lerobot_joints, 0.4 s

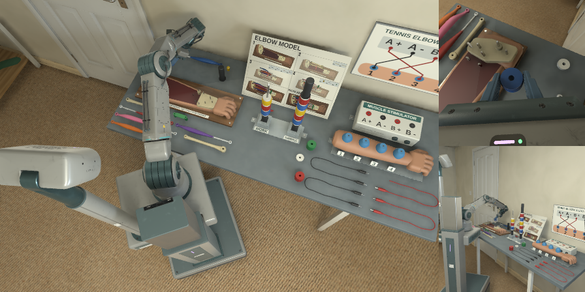R joints 12 64 -31 62 64 90 44, 669 -146 112, 7 67 -74, 100 -9 0, 40. Torso joints 506. Base. Camera -359 -167 1324, 39 -5 -92, -30 -95 -8
{"j1.pos": 11.9, "j2.pos": 63.8, "j3.pos": -30.6, "j4.pos": 62.3, "j5.pos": 64.0, "j6.pos": 90.5, "j7.pos": 44.2, "grip.pos": 36, "t1.pos": 506.2, "forward.pos": 0.0, "left.pos": 0.0, "turn_left.pos": 0.0}

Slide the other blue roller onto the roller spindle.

{"j1.pos": 10.3, "j2.pos": 54.3, "j3.pos": -32.8, "j4.pos": 72.0, "j5.pos": 49.8, "j6.pos": 97.7, "j7.pos": 27.8, "grip.pos": 27, "t1.pos": 506.1, "forward.pos": -0.3, "left.pos": 0.0, "turn_left.pos": 0.0}
